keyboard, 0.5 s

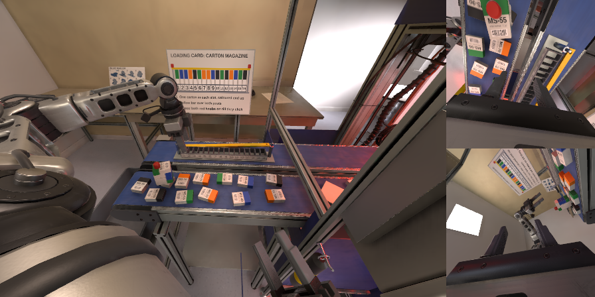R 90 318 111, -41 -26 88, -47 88 4, 57. L -143 325 451, 11 99 7, -6 -7 100, 56. Base. Head 36 38. Camera 1372, 0 61 79, 100 0 0

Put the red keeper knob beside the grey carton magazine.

L> a86 r35 s68 i1 q36 l7 x16
